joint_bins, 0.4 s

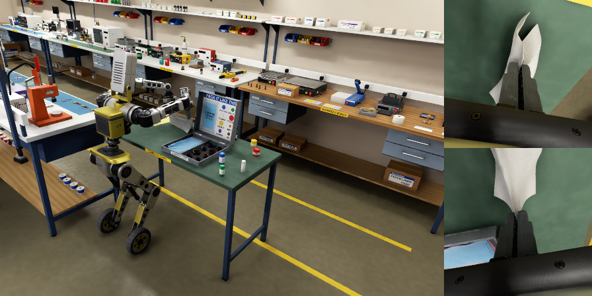R joints 101 14 -100 61 93 -98 -45, 554 -131 114, 0 -24 -97, 100 1 0, 2. L joints 108 15 -114 63 125 -72 130, 553 49 112, 0 -24 -97, 100 0 0, 3. Torso joints 315. Base. Camera -1198 -1712 1019, 73 52 -44, 60 -80 5

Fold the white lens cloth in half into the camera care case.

140 149 139 177 142 115 179 10 148 138 127 156 132 121 125 12 127 128 128 128
